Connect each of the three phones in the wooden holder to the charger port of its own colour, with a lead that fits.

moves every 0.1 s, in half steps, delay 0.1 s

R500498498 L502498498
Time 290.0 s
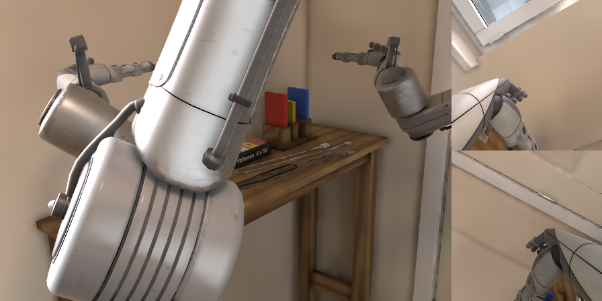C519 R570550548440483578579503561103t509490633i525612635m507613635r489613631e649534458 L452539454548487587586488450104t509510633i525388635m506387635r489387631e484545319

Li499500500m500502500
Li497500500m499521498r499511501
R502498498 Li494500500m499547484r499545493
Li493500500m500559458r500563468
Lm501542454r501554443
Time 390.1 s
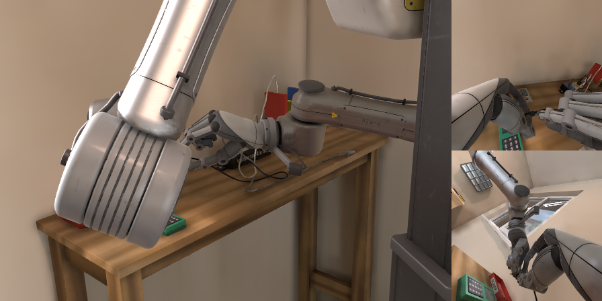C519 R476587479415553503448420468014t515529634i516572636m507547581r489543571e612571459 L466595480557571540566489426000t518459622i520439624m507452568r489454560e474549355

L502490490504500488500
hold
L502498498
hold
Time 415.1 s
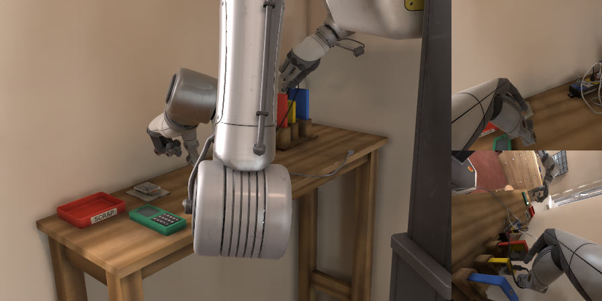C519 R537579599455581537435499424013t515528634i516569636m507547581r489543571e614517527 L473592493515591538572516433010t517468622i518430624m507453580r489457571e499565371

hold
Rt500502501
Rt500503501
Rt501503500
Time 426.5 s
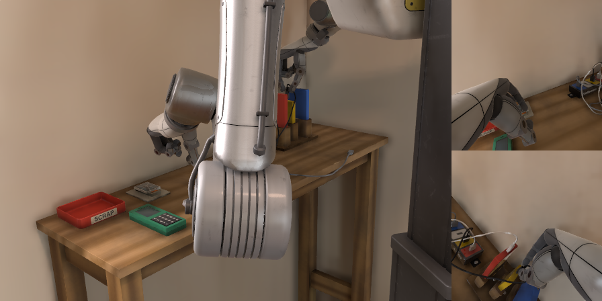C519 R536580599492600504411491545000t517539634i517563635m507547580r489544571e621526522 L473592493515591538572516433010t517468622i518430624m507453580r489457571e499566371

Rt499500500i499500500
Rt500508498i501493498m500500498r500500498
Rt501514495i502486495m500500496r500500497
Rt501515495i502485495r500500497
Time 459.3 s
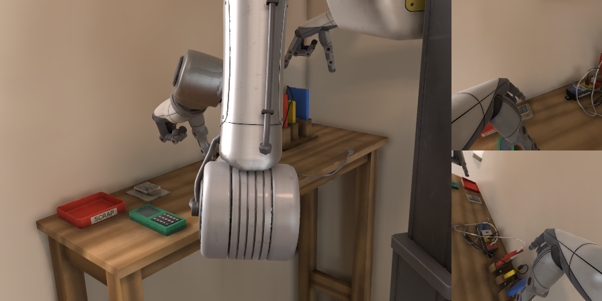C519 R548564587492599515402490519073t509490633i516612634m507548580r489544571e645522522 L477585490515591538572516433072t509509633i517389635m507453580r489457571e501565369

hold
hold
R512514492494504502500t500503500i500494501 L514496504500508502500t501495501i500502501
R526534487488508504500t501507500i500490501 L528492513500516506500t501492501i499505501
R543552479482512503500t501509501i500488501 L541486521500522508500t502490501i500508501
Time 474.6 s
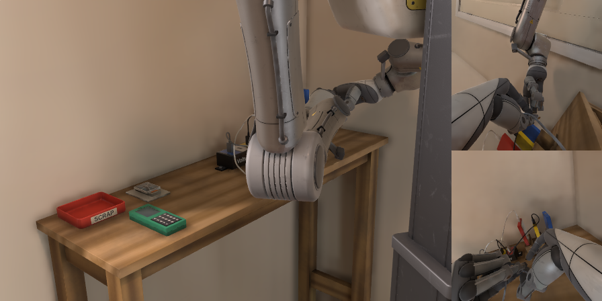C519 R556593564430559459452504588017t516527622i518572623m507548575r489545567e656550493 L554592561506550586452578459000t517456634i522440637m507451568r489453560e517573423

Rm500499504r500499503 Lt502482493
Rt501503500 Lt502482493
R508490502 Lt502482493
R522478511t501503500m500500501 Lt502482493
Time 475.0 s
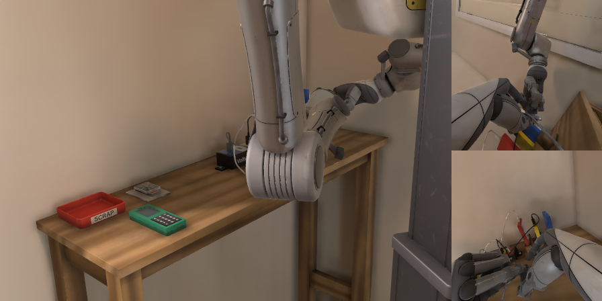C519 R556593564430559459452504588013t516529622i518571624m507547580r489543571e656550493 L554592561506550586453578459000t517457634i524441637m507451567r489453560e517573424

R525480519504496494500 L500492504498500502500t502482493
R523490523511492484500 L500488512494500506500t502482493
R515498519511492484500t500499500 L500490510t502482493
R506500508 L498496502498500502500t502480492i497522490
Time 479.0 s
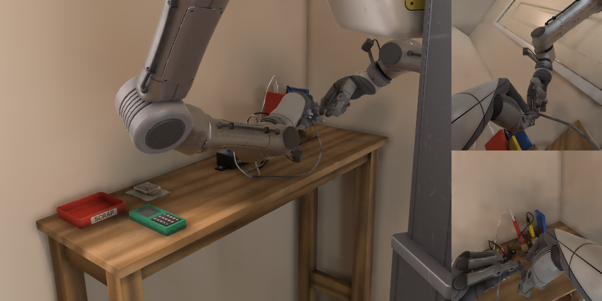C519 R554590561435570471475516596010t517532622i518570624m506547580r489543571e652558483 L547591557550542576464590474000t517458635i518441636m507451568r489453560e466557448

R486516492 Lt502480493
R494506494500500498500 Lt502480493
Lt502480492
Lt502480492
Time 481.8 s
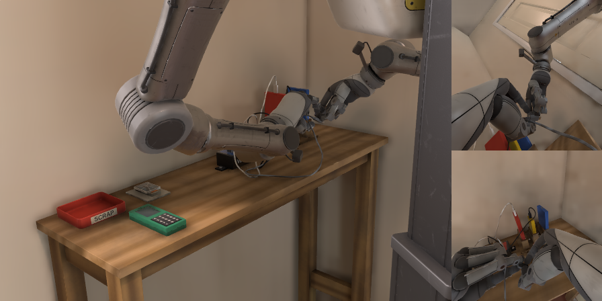C519 R552593560438572470476518595000t518540622i519562624m507548568r489546560e649558484 L547591557550542576464590474010t515468634i517431635m507453580r489457571e466557448

Rt501509496
Rt500509497 L502498500496500502500
Rt500509497 L504498500492500504500
Rt500509496 L506496500492500506500
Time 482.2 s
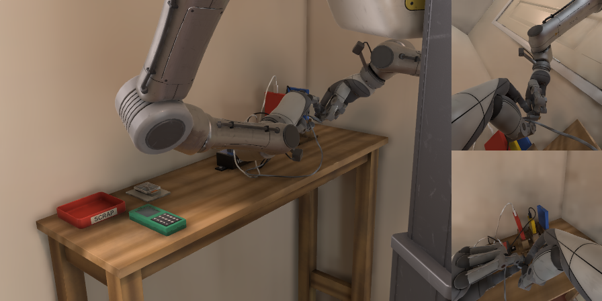C519 R552593560438572470476518595000t518540622i519562624m507549568r489546560e649558484 L548591558549544575463589472012t515469634i517429635m507453580r489457571e466557448

Rt500509496 L506496500492500506500
Rt500509496 L504496500494500504500
Rt500509496 L502498498
Rt500509496
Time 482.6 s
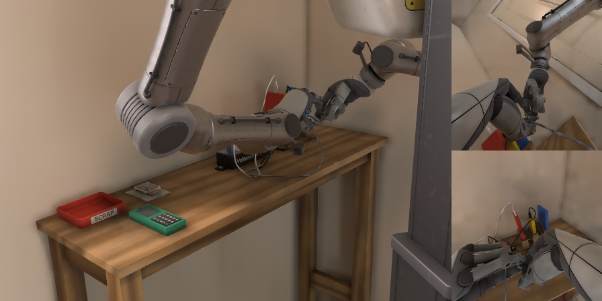C519 R552593560438572470476518595000t518540622i519562624m507549568r489546560e649558484 L549591558548549573460586468012t515470634i517429635m507453580r489457571e467559446

Rt500509496
Rt500509497
Rt500509497 L500498496502494502500
Rt500509497 L500500494502484508500i499499500
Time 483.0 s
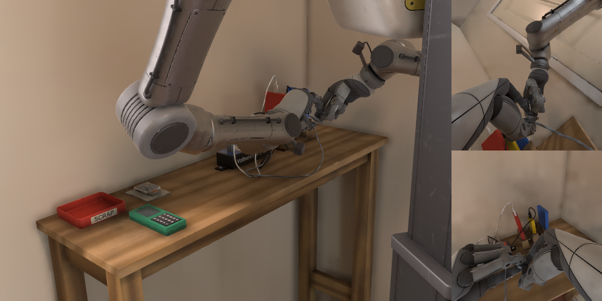C519 R552593560438572470476518595000t518540622i519562624m507549568r489546560e649558484 L548591558547549573460586467012t515470634i517429635m507453580r489457571e467559446

Rt500509496 L500502492502484508500t501496500i500502500
Rt500509496 Li500504500
Rt500509496
Rt500509497 Lt500495499i500505499r500499499
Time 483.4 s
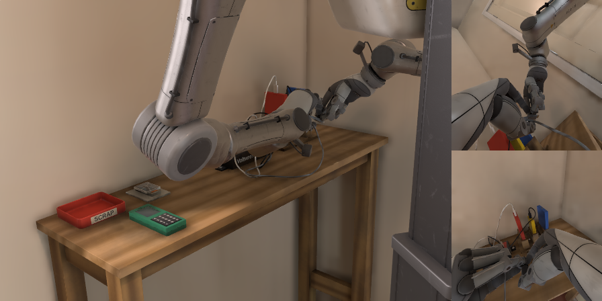C519 R552593559438572471476518595000t518540622i519562624m507549568r489546560e649558484 L548591557539550577460585465008t516466634i517432635m507453580r489457571e475565437

Rt500509497 Lt501483495i502515495m500500497r500499497
Rt500509497 Lt500497499i500503499m500499500r500499500
Rt500509496 Lt500491497i501508497m500500498r500500499
R500498498t500509496 Lt502479491i504520491m500500497r500500497
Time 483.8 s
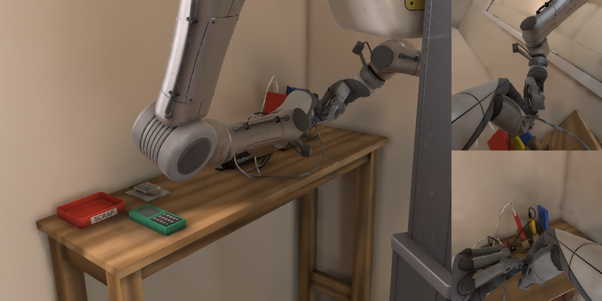C519 R552593560438572470476518595000t518540622i519562624m507549568r489546560e649558484 L548591557539550577460585465000t517460633i518439633m507453579r489456570e475565437

Rt500509496 Lt503468484i506530484r500500497
Rt500509496 Lt503470485m500500497r500500497
Rt500509496 Lt503470485m500500497r500500497
Rt499509497 Lt504469485i506529485m500500497
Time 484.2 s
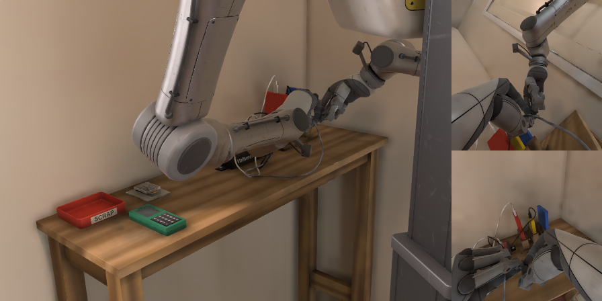C519 R552593560438572470476518595000t518540622i519562624m507549568r489546560e649558484 L548591558539550577460585465000t517458632i518441633m507453575r489456567e475565437

Rt499509497i502491495 Lt504469484m500500497r500499497
Rt499509497 Lt504468484i506530484m500500497r500499497
Rt499509497 Lt504468484i507531483m500500497r500499497
Rt500504499i501496498 Lt504468484m500500497
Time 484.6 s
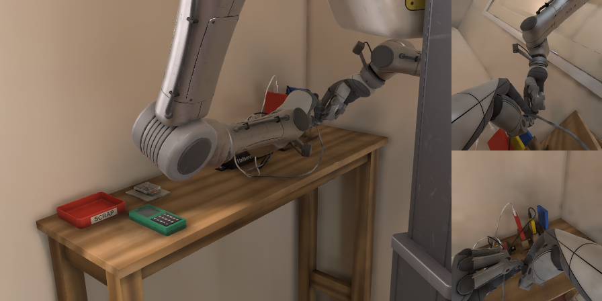C519 R552593560438572470476518595000t518540622i519562624m507549568r489546560e649558484 L548591557539550577460585465000t517457632i518441634m507453571r489455563e475565437

Rt500499500i499500500 Lt504467484m500499497r500499498
Ri499501500 Lt504467483
Rt500499500 Lt504467483i507532482r500499499
Rt500498500i500502500 Lt504467483
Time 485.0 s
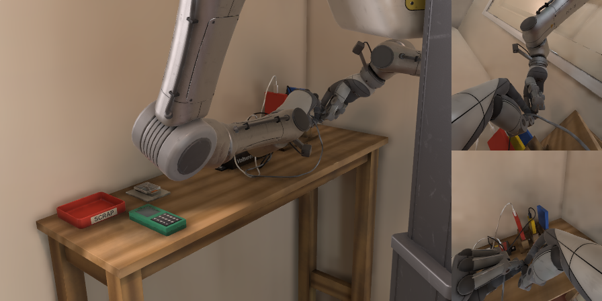C519 R552593560438572470476518595000t518539622i519562624m507549568r489546560e649558484 L548591557539550577460585465000t517457633i518441634m507452568r489454560e475565437

Rt500498500i500502500 Lt504467483
Rt499494500i499506500m500500501r500499501 Lt504467483
Rt499493500i499507500m500499506r500498505 Lt504467483
Rr500497507 Lt504467483
Rm500500506r500498508 Lt504467483
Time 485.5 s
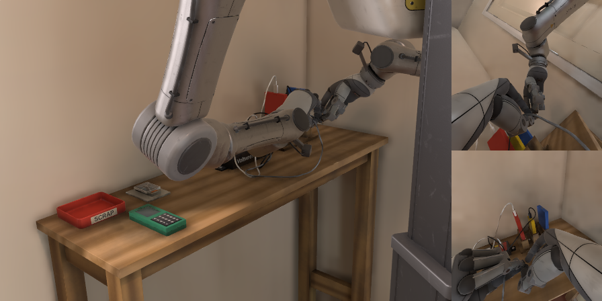C519 R552593560438572470476518595008t517534622i518568624m507548570r489545562e649558484 L548591557539550577460585465000t517457633i518441634m507452568r489454560e475565437

Rm500500506r500499506 Lt504467483
Rt500499500m500499505r500500504 Lt504467483
R508488502m500500502 Lt504467483
R520474509m500500502 Lt504467483
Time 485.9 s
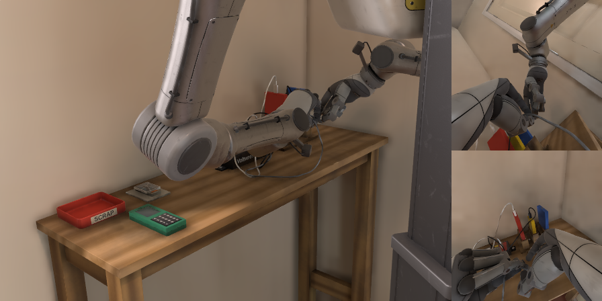C519 R552593560438572470476518595012t516531622i518571624m507547578r489543570e649558484 L548591557539550577460585465000t517457633i518441634m507452568r489454560e475565437

R525476517504492496500 L502494504498498504500t504467483
R523492523508482492500 L504486514496498510500t504467483
R517506527510476488500 L509476528491496518500t504467483
R513514528510472486500 L511470538487494526500t504467483
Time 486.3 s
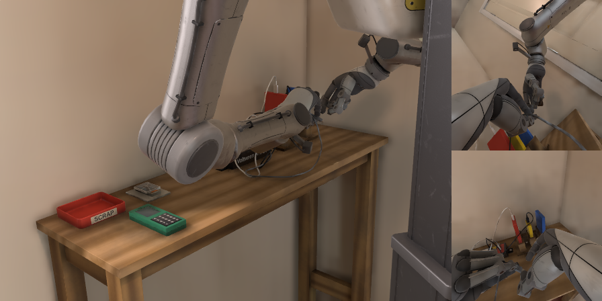C519 R556590563442575469470516594012t516531622i518571624m507547580r489543571e653554488 L548590559537553577457583463000t517457633i518441634m507452568r489454560e479566436

R511518528512470486500 L509466542485492530500t504466483
R509518528512470486500 L509466544485492532500t504467483
R507520526512472486500 L511466546483490533500t504466483e601490547
R507520526512472486500 L510464548483490533500t504466482i507533481e568480560
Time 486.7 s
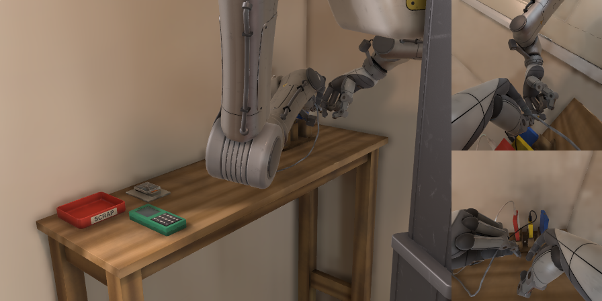C519 R559594570457583464452512587012t516531622i518571624m507547580r489543571e653546499 L550584568521567571443568454000t517457633i518441634m507452568r489454560e505570437

R507520526513470484500 L510462548483490533500t504466482e540472571
R505520526515470484500 L512462548485490532500t504466482e519466579
R505518524514472486500 L512462548485492532500t504466482e505462584
R507518524512472486500 L512462548485492532500t504466482e493454592
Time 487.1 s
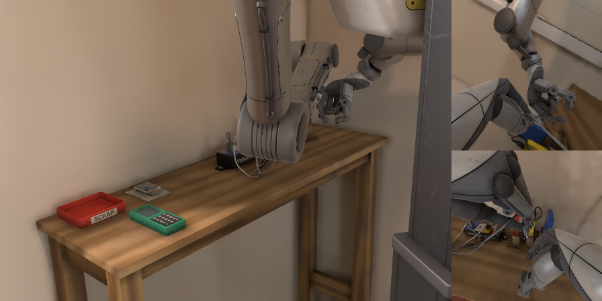C519 R562600576474590465434510575012t516531622i518571624m507547580r489543571e648540508 L552578579499578563433546442000t517457633i518441634m507452568r489454560e514565451

R507520524513470484500 L512464548485492534500t504466482e485444598
R505520524513470484500 L510466548485492534500t504466482e485434602
R505520522512472486500 L504468552485492530500t504466482e483422604
R507516520512474488500 L494468560485494530500t504466482e485410604
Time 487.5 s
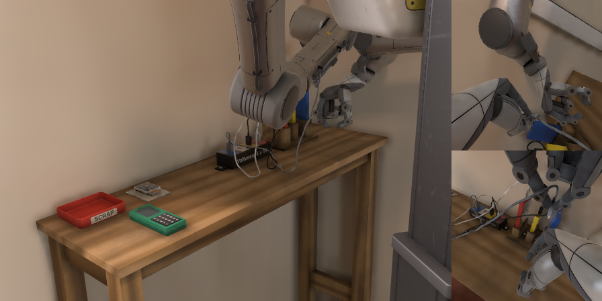C519 R564605582491595470420512559012t516531622i518571624m507547580r489543571e640534514 L554571590475582552428521434000t517457633i518441634m507452568r489454560e512554472

R506512514510480490500 L476476563489496522500t504466482e473410591
R504510510508486492500 L452492562496498510500t504466482e464428567
R500504504504490494500 L451510544t504466482
L471528519t504466482
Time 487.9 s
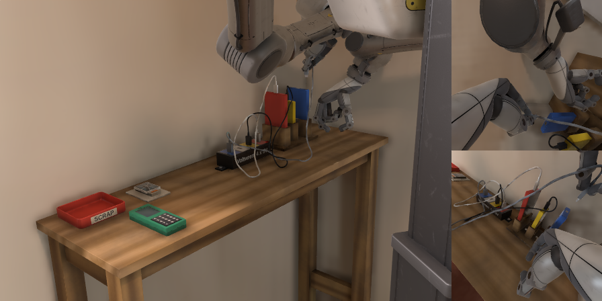C519 R566609587502597476413513547012t516531622i518571624m507547580r489543571e634532518 L548567604460580544429503430000t517457633i518441634m507452568r489454560e506536490

L492526502t504466482
L502512496t504466482
Lt504466482
L498500496t504466482
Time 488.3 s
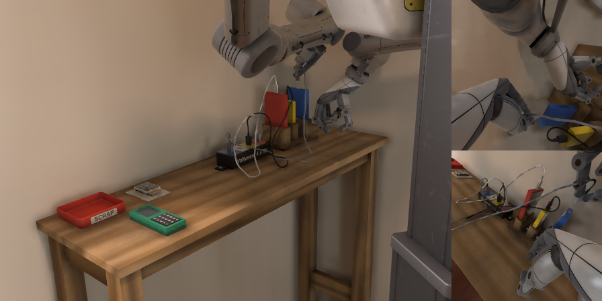C519 R566609587504597477412514545012t516531622i518571624m507547580r489543571e633531518 L545572607461580544429504430000t517457633i518441634m507452568r489454560e506536491

R498498498 Lt504466482
Lt504466482
Lt504466482
L498496496t504466482
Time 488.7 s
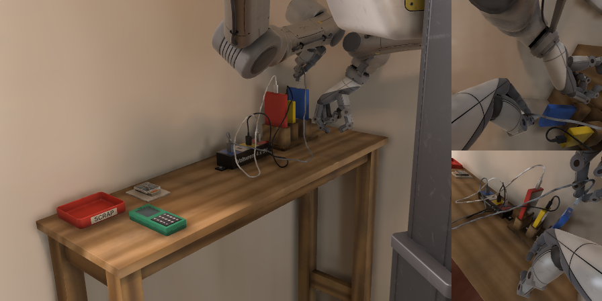C519 R566609587504597477412514546012t516531622i518571624m507547580r489543571e633531518 L544572607461581544429504430000t517457633i518441634m507452568r489454560e506536490

Lt504466482
L496498496t504466482
Lt504466482
Lt504466482
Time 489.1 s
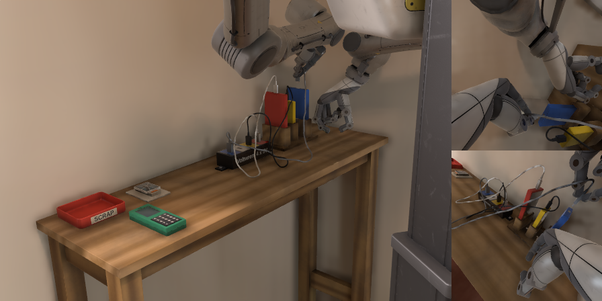C519 R566609587504597477412514546012t516531622i518571624m507547580r489543571e633531518 L544572607461581544429504430000t517457633i518441634m507452568r489454560e505536490

L500498498t504466482
L502502498t504466482
L502504498t504466482
L500506498t504466482
L500506498t504466482
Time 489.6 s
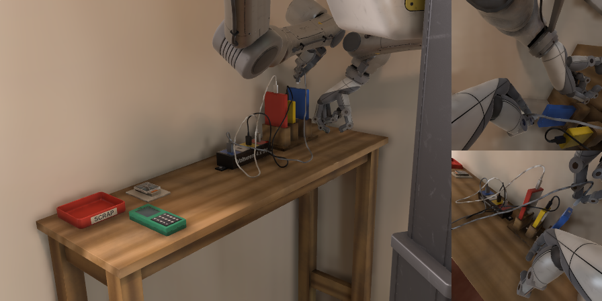C519 R566609587504597477412514546012t516531622i518571624m507547580r489543571e633531518 L545573607461581544429504430000t517457633i518441634m507452568r489454560e506536490

L500506496t504466482
L500508496t504466482
L498508496t504466482
L498506498t504466482
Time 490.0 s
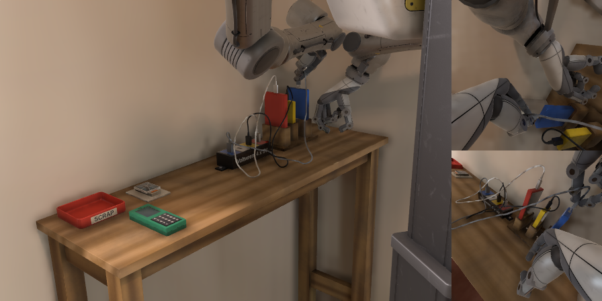C519 R566609587504597477412514546012t516531622i518571624m507547580r489543571e633531518 L545575607461581544429504430000t517457633i518441634m507452568r489454560e507536490

L498504498t504466482
L498506496t504466482
Lt504466482
Lt504466482
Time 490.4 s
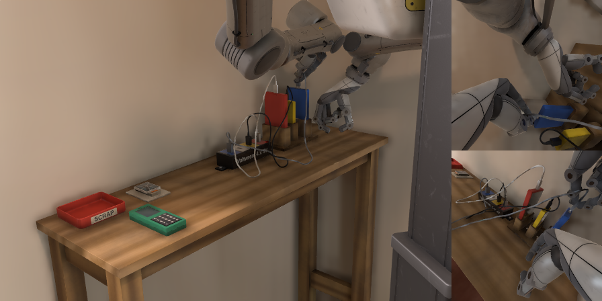C519 R566609587504597477412514546012t516531622i518571624m507547580r489543571e633531518 L545576607461580545429504430000t517457633i518441634m507452568r489454560e507537490

L498506498t504466482
Lt504466482
Lt504466482
L496512496t504466482
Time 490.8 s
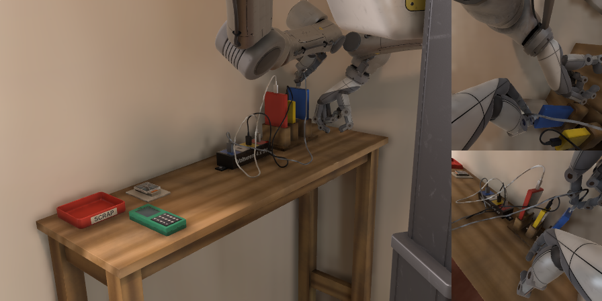C519 R566609587504597477412514546012t516531622i518571624m507547580r489543571e633531518 L545576607461580545429504430000t517457633i518441634m507452568r489454560e507536490

L496514496t504466482
L496516496t504466482
L496520498t504466482
Lt504466482
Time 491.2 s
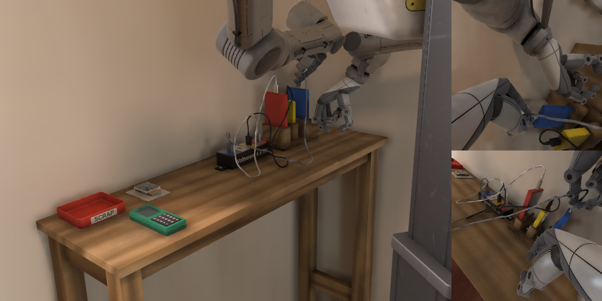C519 R566609587504597477412514546012t516531622i518571624m507547580r489543571e633531518 L545576607461580545429505430000t517457633i518441634m507452568r489454560e507537490

L494522498t504466482
Lt504466482
Lt504466482
L498510498t504466482
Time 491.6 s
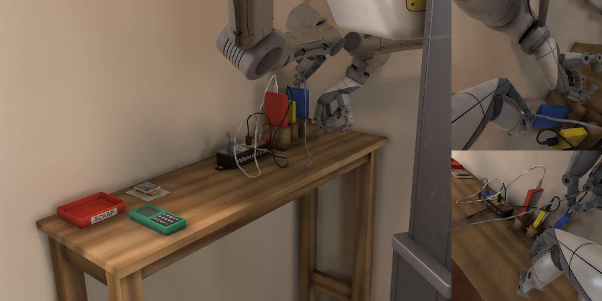C519 R566609587504597477412514546012t516531622i518571624m507547580r489543571e632531518 L545578607461580545429504430000t517457633i518441634m507452568r489454560e508537490

L498514496t504466482
Lt504466482
Lt504466482
L496514498t504466482
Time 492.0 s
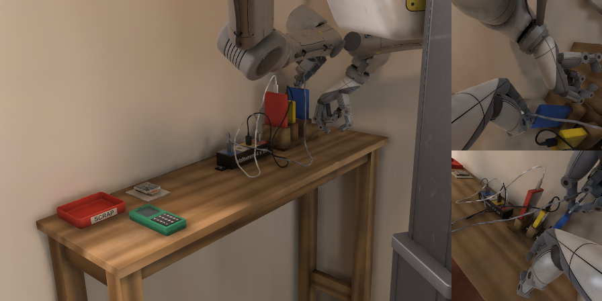C519 R566609587504597477412514546012t516531622i518571624m507547580r489543571e633531518 L545578607461580545429505430000t517457633i518441634m507452568r489454560e508537490

Lt504466482
Lt506460476i509539475
Lt506456472i510543470
Lt507455470i511544468
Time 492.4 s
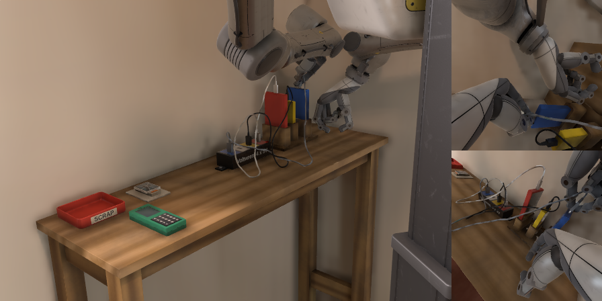C519 R566609587504597477412514546012t516531622i518571624m507547580r489543571e633531518 L545578607461580545429505430000t517457633i518441634m507452568r489454560e508537490

Lt507455470
Lt507456471
Lt506457472
Lt506458472
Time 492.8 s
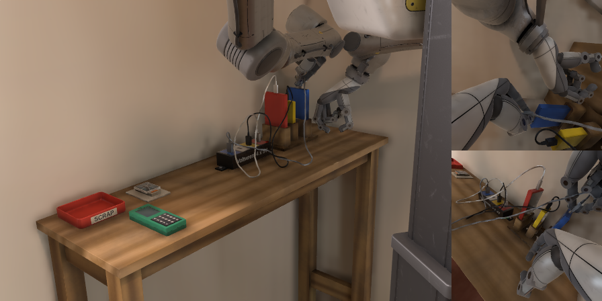C519 R566609587504597477412514546012t516531622i518571624m507547580r489543571e633531518 L545578607461580545429504430000t518453631i517438635m507452568r489454560e508537490

Lt506459472
Lt506460473
Lt506460473
Lt506460473
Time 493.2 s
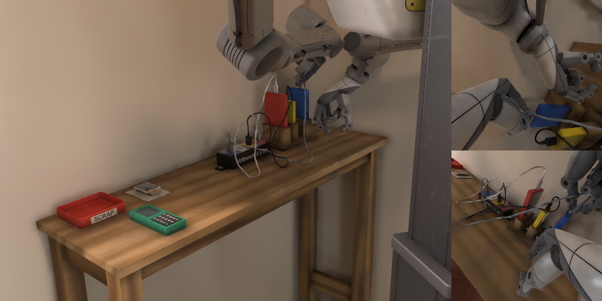C519 R566609587504597477412514546012t516531622i518571624m507547580r489543571e633531518 L545578607461580545429504430000t518452631i517437635m507452568r489454560e508537490

Lt506460473
Lt506460473
L498512498t506461474i511547468
L498506498t505463477i510545472
L496500498t505465478i510544473
L496494498t504466480i509543475
L496490496t504467481i509542476
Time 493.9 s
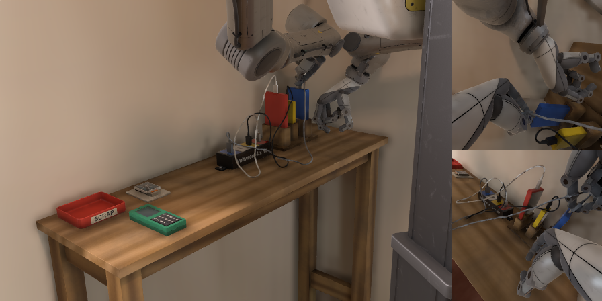C519 R566609587504597477412514546012t516531622i518571624m507547580r489543571e633531518 L544578607461581544429504430000t518452631i517437635m507452568r489454560e507537490

L496490496t504468481i509541476
L498492496t504468481
Lt504468482i509541477
Lt504469482
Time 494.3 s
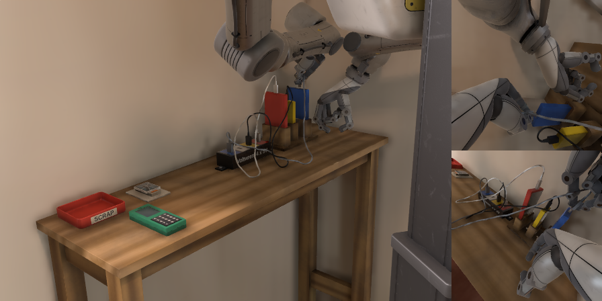C519 R566609587504597477412514546012t516531622i518571624m507547580r489543571e633531518 L544577607461581544429504430000t518452631i517436635m507452568r489454560e506537490

Lt504469482
Lt504469482
L498498496500502500500t504469482i509540477
L498496496502508500500t504469482
L496496496504512498500t504469482
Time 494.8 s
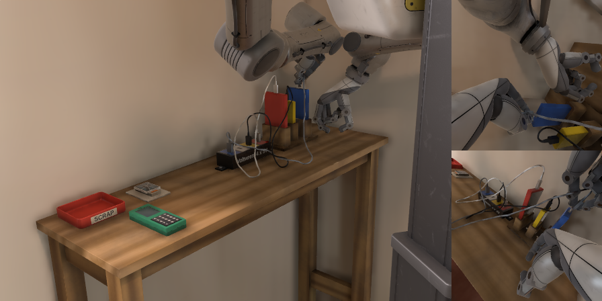C519 R566609587504597477412514546012t516531622i518571624m507547580r489543571e633531518 L544577607461581545428504430000t518453631i517437635m507452568r489454560e506537490

L494498496504518496500t504469482
L494498494504524496500t504469482
L492496494506528496500t504469482
L494496494506528496500t504469482
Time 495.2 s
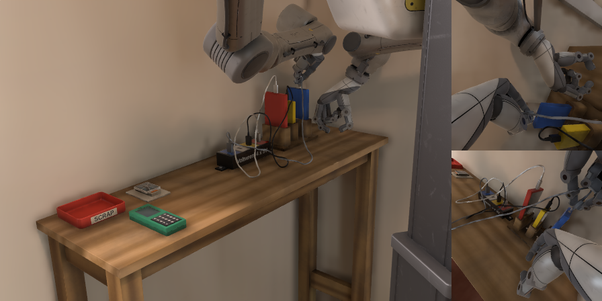C519 R566609587504597477412514546012t516531622i518571624m507547580r489543571e633531518 L544577607469580552420507441000t518453631i517437635m507452568r489454560e500538489

L494498496504526496500t504469482
L494498496504524496500t504469482
L494496496504518496500t504469482
L496496496502512498500t504469483
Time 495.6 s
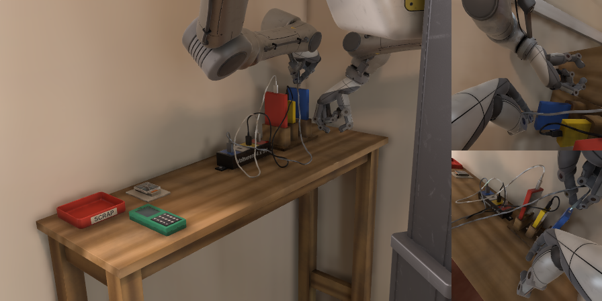C519 R566609587504597477412514546012t516531622i518571624m507547580r489543571e633531518 L543576607481578560410511458000t518453631i517437635m507452568r489454560e491536489

Lt504469483
Lt504469482
Lt504468482
Lt504468482
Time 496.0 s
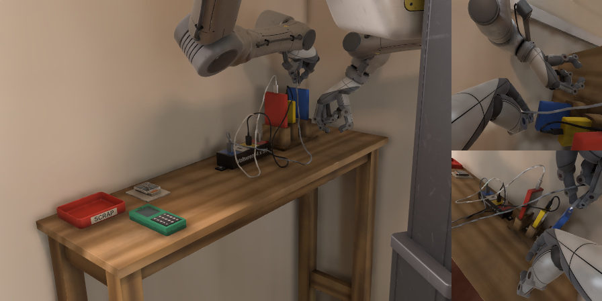C519 R566609587504597477412514546012t516531622i518571624m507547580r489543571e633531518 L543576607485577562408512463000t518453632i517437635m507452568r489454560e488534489

Lt504468482
Lt504468482
L500498498t504468482
L500498498500502500500t504468482
Lt504468482
Lt504468482
L500498496t504468482
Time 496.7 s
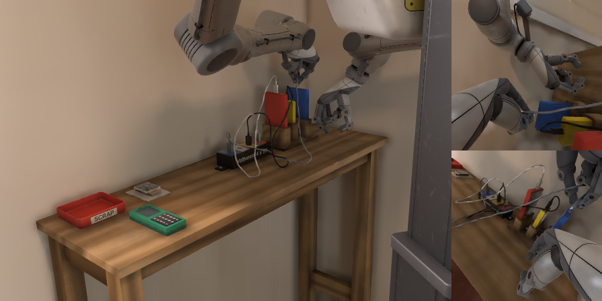C519 R566609587504597477412514546012t516531622i518571624m507547580r489543571e633531518 L543576607486577562408512463000t518453632i517437635m507452568r489454560e488534490

Lt504468482
L500498496504498500500t504468482
L500500496510496504500t504468482
L502502496516494507500t504468482
L502500496520492507500t504468482
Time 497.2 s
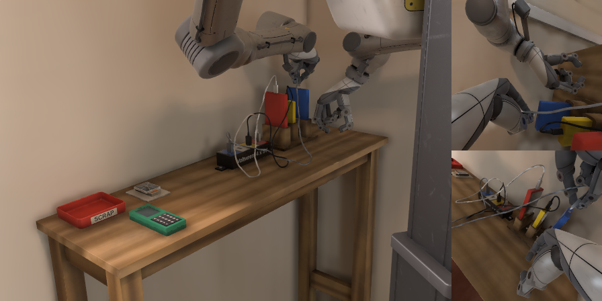C519 R566609587504597477412514546012t516531622i518571624m507547580r489543571e633531518 L543576607484575564408512462000t518453632i517437635m507452568r489454560e489536488

L502502494520492507500t504468482
L500502496516494507500t504468482
L500500498510496504500t504468482
L498498498506498502500t504468482
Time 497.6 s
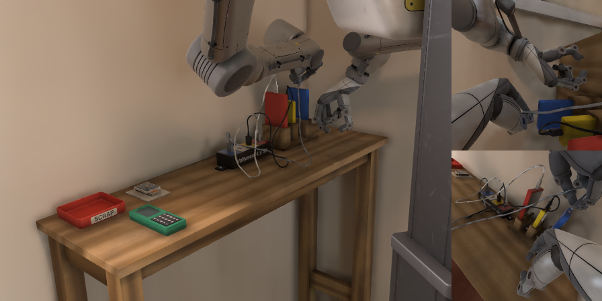C519 R566609587504597477412514546012t516531622i518571624m507547580r489543571e633531518 L544577607477566572409513459000t518453632i517437635m507452568r489454560e494543483

Lt504468482
Lt504468482
Lt504468482
L500500498t504468482
